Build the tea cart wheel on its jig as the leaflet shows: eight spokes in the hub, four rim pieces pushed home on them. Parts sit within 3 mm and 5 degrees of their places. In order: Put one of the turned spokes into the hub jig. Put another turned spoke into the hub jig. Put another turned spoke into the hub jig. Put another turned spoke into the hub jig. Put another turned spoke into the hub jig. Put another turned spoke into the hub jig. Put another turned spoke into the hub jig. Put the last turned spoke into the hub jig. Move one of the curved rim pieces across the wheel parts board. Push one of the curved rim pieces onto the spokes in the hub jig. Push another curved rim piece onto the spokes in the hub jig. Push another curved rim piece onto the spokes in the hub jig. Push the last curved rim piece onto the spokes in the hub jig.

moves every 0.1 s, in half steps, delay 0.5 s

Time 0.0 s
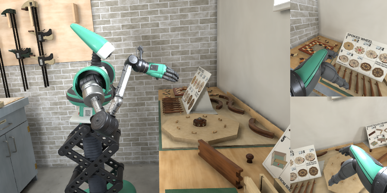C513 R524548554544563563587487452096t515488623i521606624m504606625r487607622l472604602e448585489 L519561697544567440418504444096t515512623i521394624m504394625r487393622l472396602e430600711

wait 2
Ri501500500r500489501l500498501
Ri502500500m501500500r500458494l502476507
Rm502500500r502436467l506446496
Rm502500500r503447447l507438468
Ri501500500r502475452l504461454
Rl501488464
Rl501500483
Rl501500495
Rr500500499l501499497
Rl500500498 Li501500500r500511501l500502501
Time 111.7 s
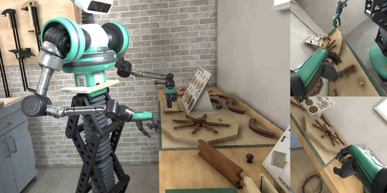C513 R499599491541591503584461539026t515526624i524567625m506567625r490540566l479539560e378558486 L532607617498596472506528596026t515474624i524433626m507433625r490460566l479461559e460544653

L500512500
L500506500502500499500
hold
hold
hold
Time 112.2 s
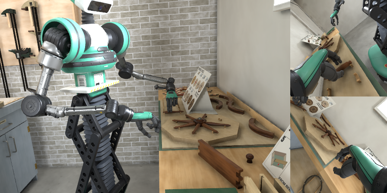C513 R499599491541591503584461539026t515526624i524567625m506567625r490540566l479539560e378558486 L532614617497596472507528596026t515474624i524433626m507433625r490460566l479461559e462546651

hold
Lt500495500i500506500m500505500
hold
Lt500495500i500506500m500505500
Lt500499500i500501500m500501500
Lt501496499i500503499m500501499r500500499l500500499
Lr500500497l500500497
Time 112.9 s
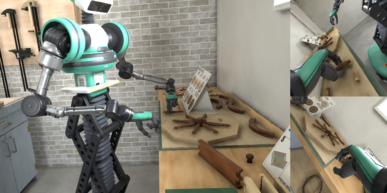C513 R499599491541591503584461539026t515526624i524567625m506567625r490540566l479539560e378558486 L532615617498596473507527596024t515473624i524434626m507434625r490460566l479461559e462546651

L500496500t501494498i499505499m500503499l501500497
L500488500r500500497
L502474496499500498500r500500497l501499498
L503458494499498494500
L508446486500494488500r500499498l500499498
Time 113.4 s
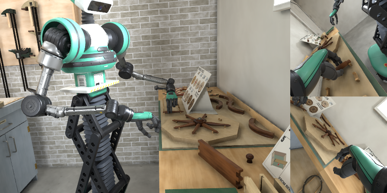C513 R499599491541591503584461539026t515526624i524567625m506567625r490540566l479539560e378558486 L532615617498596473507527596016t515469624i524438626m507438625r490460565l479461559e462546651

L512438477499490482500
L516436468497488474500
L519438461496484470500r499499499e451502496
L524442458495482468500
L525448455494482466500
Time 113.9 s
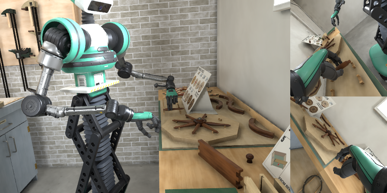C513 R499599491541591503584461539026t515526624i524567625m506567625r490540566l479539560e378558486 L533607616503596473507527596015t515469624i523438626m507439625r490459561l479460555e458545653

L528458453494482466500
L533466449494482466500
L538474441495482471500
L544482433495480475500
L554488425496480481500
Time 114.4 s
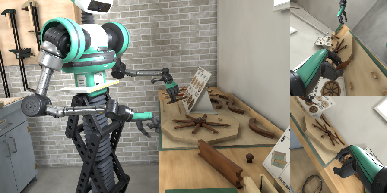C513 R499599491541591503584461539026t515526624i524567625m506567625r490540566l479539560e378558486 L540592606531591472501529596015t515469624i523438626m507439625r490458560l479460554e447546651

L561494418497482488500
L566498415500484496500
L571502415502486503500
L569506420505490513500e586524453
L566510427506494522500
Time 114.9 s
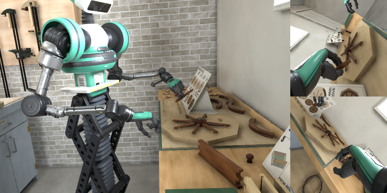C513 R499599491541591503584461539026t515526624i524567625m506567625r490540566l479539560e378558486 L551585590556580477492533594015t515469624i523438626m507439625r490458560l479460554e444553641

L561516434508496530500
L556520445510498533500
L550524450509498536500
L547526457510498538500
L543528459512498537500
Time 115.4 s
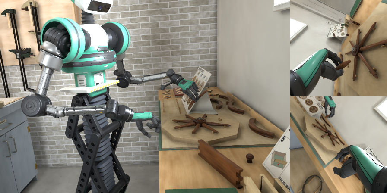C513 R499599491541591503584461539026t515526624i524567625m506567625r490540566l479539560e378558486 L567586572555582484481531593015t515469624i523438626m507439625r490458560l479460554e459558633

L541528463511496535500
L534532467509496532500
L528536472509496527500
L518536480507498519500
L512532489503498510500
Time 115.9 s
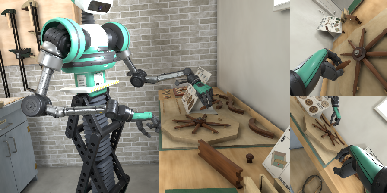C513 R499599491541591503584461539026t515526624i524567625m506567625r490540566l479539560e378558486 L581593557524597493471513595015t515469624i523438626m507439625r490458560l479460554e489555617

L504526495502500503500
L501518497501500502500t500495499r500500499
L500508500
hold
hold
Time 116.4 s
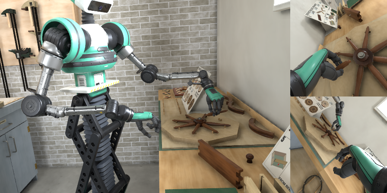C513 R500599490541591503584461539026t515526624i524567625m506567625r490540566l479539560e378558486 L587603551503600500467501595015t515469624i523438626m507439625r490458560l479460554e503547605

hold
hold
hold
L500500500
hold
hold
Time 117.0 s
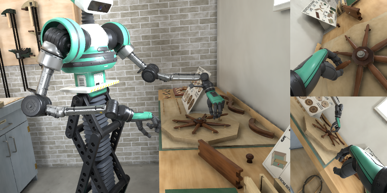C513 R499599491541591503584461539026t515526624i524567625m506567625r490540566l479539560e378558486 L587605551502600501467500595015t514469624i523439626m507439625r490458559l479460554e503547603

hold
L498510501499496498500
L497520502498494497500
L494522501
L496516500
L495510499
L494506497
L491500496
L488498495
L486500496
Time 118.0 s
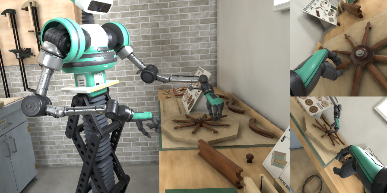C513 R499599491541591503584461539026t515526624i524567625m506567625r490540566l479539560e378558486 L586609551503600500465501594015t514469624i523439626m507439625r490458559l479460554e502548604

L484502496499500503500
L483502494
L483502494500500504500
L488504495
hold
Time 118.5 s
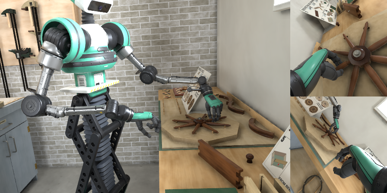C513 R499599491541591503584461539026t515526624i524567625m506567625r490540566l479539560e378558486 L584610550503600500465501594015t514469624i523439626m507439625r490458559l479460554e500550604

Lt503495499
hold
hold
L497500499t501497500i500502500m500501500
L497498499t499500500i500500501m500501500
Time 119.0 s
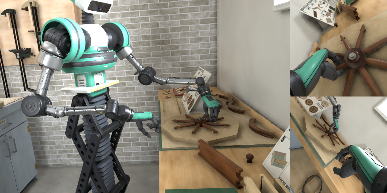C513 R500599491541591503584461539026t515526624i524567625m506567625r490540566l479539560e378558486 L581610549501600500465500594015t513469624i523439626m507439625r490458559l479460554e498551605

Lt500501500i500499500m500499500
L497498499t500502500i500498500m500498500
L499492498t500502500i500497499m500497500
L500484500t500503500i500497500m500497500
L500470504500500496500t501506500i500491499m500493500r500500502l500500502
L497460511500500493500i500493500r500500503l500502503
L494450522501498486500t502504500m500495500r500500504
L490448531501496478500i500499500l501501503e460520539
L486450540502496471500r500500502
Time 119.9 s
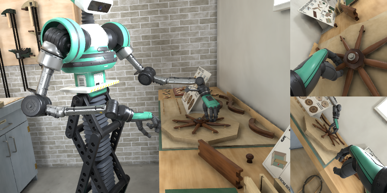C513 R499599491541591503584461539026t515526624i524567625m506567625r490540566l479539560e378558486 L580609549501600500465500594020t513471624i523436626m507436625r490458559l479460554e498551605

L486454547502498467500r500500502
L487454554502498464500l500500501
L486450556504498463500l500500501
L487444558504500463500r500501501
L488440560502504464500
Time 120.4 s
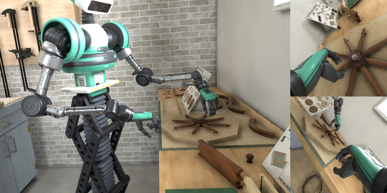C513 R499599491541591503584461539026t515526624i524567625m506567625r490540566l479539560e378558486 L579598554514599501463504593033t515477624i523429626m507430625r490459563l479462557e490555614

L493436564502508464500r500501501
L498430568503512466500e462480559
L504424571503518468500e476472562
L509418571501522474500e491462563
L514418573503526482500e509454559
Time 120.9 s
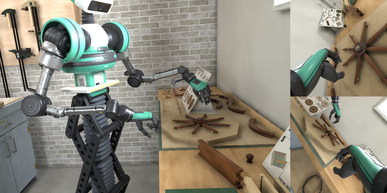C513 R499599491541591503584461539026t515526624i524567625m506567625r490540566l479539560e378558486 L577586566542591503465513593033t515477624i523429626m507429625r490459565l479461559e478557627

L521416571505530488500e525452550
L526418573506534494500e544450539
L531418572506536499500
L535418572508534502500
L538420573512532505500
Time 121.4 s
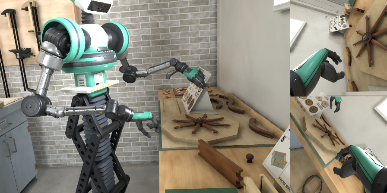C513 R499599491541591503584461539026t515526624i524567625m506567625r490540566l479539560e378558486 L577567583566575497482520596033t515477624i523429626m507429625r490460566l479461559e469551643

L538422577513530506500
L538426582513524506500
L538434585513518506500
L537438587515512505500
L533442592514504504500
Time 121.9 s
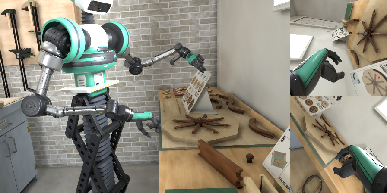C513 R499599491541591503584461539026t515526624i524567625m506567625r490540566l479539560e378558486 L584544603566572480514514598033t515477624i523429626m507429625r490460566l479461559e484534654

L531446593511498503500
L526456584510496501500
L521464571509494499500
L516476551506494499500
L510484533504494500500
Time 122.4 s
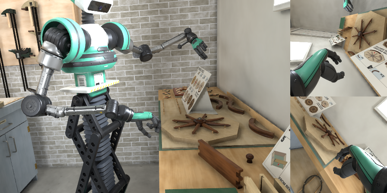C513 R499599491541591503584461539026t515526624i524567625m506567625r490540566l479539560e378558486 L594526625559578478531503595033t515477624i523429626m507429625r490460566l479461559e500513655

L506492515
hold
hold
hold
hold
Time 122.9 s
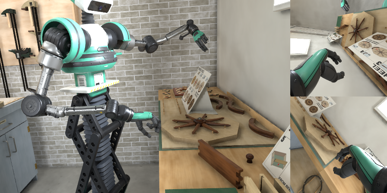C513 R499599491541591503584461539026t515526624i524567625m506567625r490540566l479539560e378558486 L599517644559579485528498596033t515477624i523429626m507429625r490460566l479461559e507503651

L500498500
hold
B498502499
B496504497
B494507495
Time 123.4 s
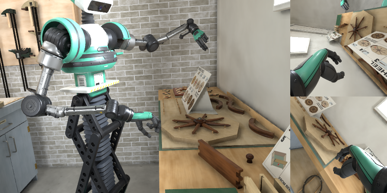C513 R499599491541591503584461539026t515526624i524567625m506567625r490540566l479539560e378558486 L600516645559580487527496596033t515477624i523429626m507429625r490460566l479461559e507502651

B493509493
B491511492
B489513490
B486516489
B485518487
L498500504 B483520486
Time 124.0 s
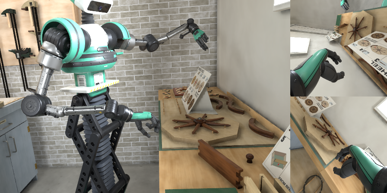C513 R498599492541591503584461538026t515526624i524567625m506567625r490540566l479539560e376558490 L600516645559580486528496596033t515477624i523429626m507429625r490460566l479461559e508502653

B482522484
B480524483
B479525482
B477527480
B475529479
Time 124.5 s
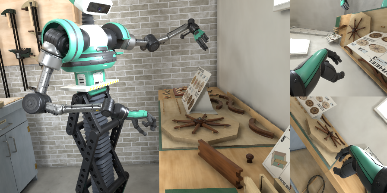C513 R493599499541591501585461535026t515526624i524567625m506567625r490540566l479539560e371558503 L601516648558580484531496595033t515477624i523429626m507429625r490460566l479461559e509502660

B474531478
B473532477
B472534476
B471535476
B471536475
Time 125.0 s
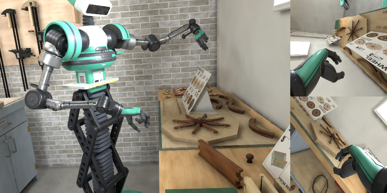C513 R486599512541591499588461529026t515526624i524567625m506567625r490540566l479539560e364558524 L603516653557580480538496593033t515477624i523429626m507429625r490460566l479461559e512502672

B470536474
B469537473
B469538473
B468539472
B468539472
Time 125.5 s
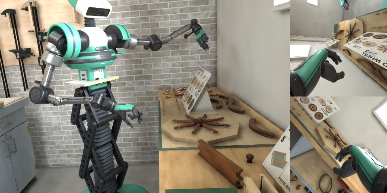C513 R477599529541591495590461521026t515526624i524567625m506567625r490540566l479539560e357558552 L606516660555580475545496589033t515477624i523429626m507429625r490460566l479461559e517502686

B468539472
B468540472
B467540472
B468539472
B468538473
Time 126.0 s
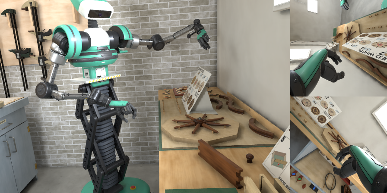C513 R469599549540591491591461513026t515526624i524567625m506567625r490540566l479539560e351558584 L610516667552580470554496584033t515477624i523429626m507429625r490460566l479461559e524502702

B468538473
B469537474
B470537474
B471536475
B471535475
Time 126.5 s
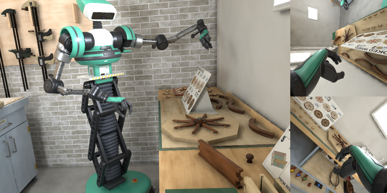C513 R463599571539591487592461503026t515526624i524567625m506567625r490540566l479539560e349558617 L615516674549580465562496578033t515477624i523429626m507429625r490460566l479461559e533502717

B472533476
B473532477
B475531478
B476529479
B477527480
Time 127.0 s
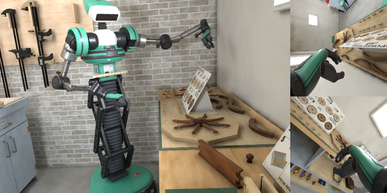C513 R459599589538591484592461496026t515526624i524567625m506567625r490540566l479539560e350558642 L620516680546580461568496573033t515477624i523429626m507429625r490460566l479461559e541502728

B479525482
B480524483
B482522484
B483520486
B485518488
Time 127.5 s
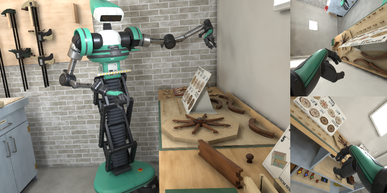C513 R457599609536591480591461487026t515526624i524567625m506567625r490540566l479539560e353558673 L625516685542580457575497567033t515477624i523429626m507429625r490460566l479461559e552502741

B486516489
B489513490
B491511492
B493509494
B494507495
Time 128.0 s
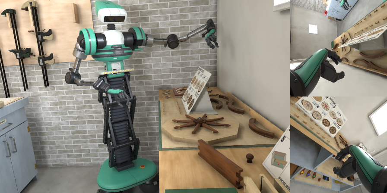C513 R457599622535591478590461482026t515526624i524567625m506567625r490540566l479539560e357558691 L629516688540580454578497562033t515477624i523429626m507429625r490460566l479461559e558502748

B496504497
hold
hold
hold
hold
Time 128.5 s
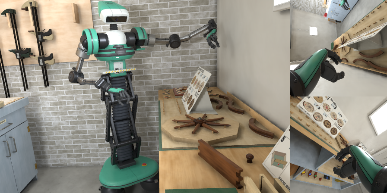C513 R457599628534591477590461480026t515526624i524567625m506567625r490540566l479539560e359558699 L631516689539580453580497560033t515477624i523429626m507429625r490460566l479461559e562502750

hold
hold
hold
R500502500 L500502500
R499510498e489506488 L499510498e500514496
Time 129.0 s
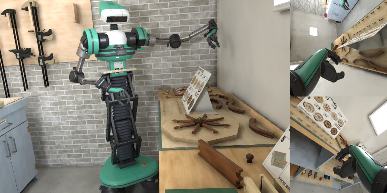C513 R457599629534591477590461479026t515526624i524567625m506567625r490540566l479539560e359558700 L631516689538580453580496560033t515477624i523429626m507429625r490460566l479461559e562502751

R500520500e482512481 L499520498e500526493
R500530500e481522479 L499530498e500536493
R500534500e483530482 L500534500e501542495
R500542500e485536483 L500542500e500548496
R500548500e485538483 L500550500e501554497
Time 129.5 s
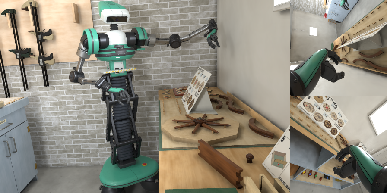C513 R457599629534591477590461479026t515526624i524567625m506567625r490540566l479539560e358558700 L631517690538580453580496560033t515477624i523429626m507429625r490460566l479461559e562503751

R500552500e487536482 L500552500e499554498
R500548500e489536485 L500548500e501550497
R499542498e491536489 L500542500e501546497
R500538500e492536491 L500538500e501546497
R498542501e492536491 L497542499e502546499
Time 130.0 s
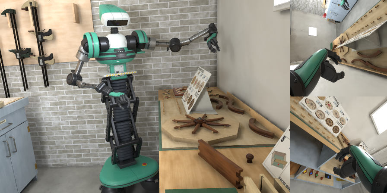C513 R457609629534591477590461479026t515526624i524567625m506567625r490540566l479539560e354566695 L631526689538580453580496560033t515477624i523429626m507429625r490460566l479461559e562515750

R498540501e492536491 L499540498e502546499
R500542500e494538490 L500542500e502546496
R500540500e495538491 L500540500e502546496
R500540500e495538491 L500542500e503546498
R500540500e495538491 L500540500e503546498
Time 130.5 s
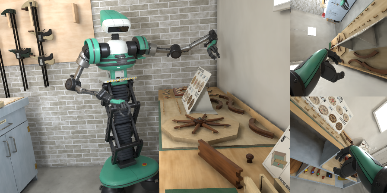C513 R457621629534591477590461479026t515526624i524567625m506567625r490540566l479539560e352575692 L631538689538580453580496560033t515477624i523429626m507429625r490460566l479461559e562527749

R500544500501500502500e496538489 L500544500501500502500e502548496
R500544500e494538490 L500544500e502548496
R500542500e495538491 L499542498e503548498
R500544500e495538491 L500544500e502550499
R500544500e495538491 L500542500e503550498
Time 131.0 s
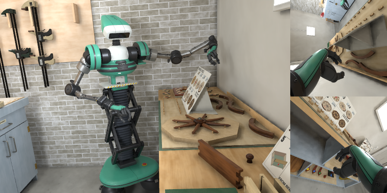C513 R457632630534591477590461479026t515526624i524567625m506567625r490540566l479539560e350585689 L631550689538580453580496560033t515477624i523429626m507429625r490460566l479461559e563540749

R500544500e495538491 L500544500e503552498
R500542500e496538493 L500542500e503552498
R500544500e495538491 L500544500e503552498
R498546501e495538491 L500544500e503552498
R498544501e495538491 L500546500e502554496
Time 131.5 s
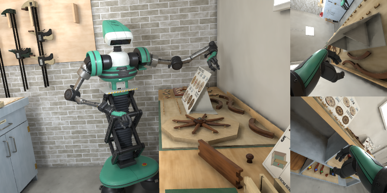C513 R457644630533592478590462479026t515526624i524567625m506567625r490540566l479539560e349595687 L631561689538580454580497559033t515477624i523429626m507429625r490460566l479461559e564552748

R500542500e495538491 L500542500e504552495
R500542500e495538491 L500540500e504552495
R500542500e495540491 L500542500e504554495
R500544500e495540491 L500544500e503558494
R500544500e497540490 L500544500e505558493
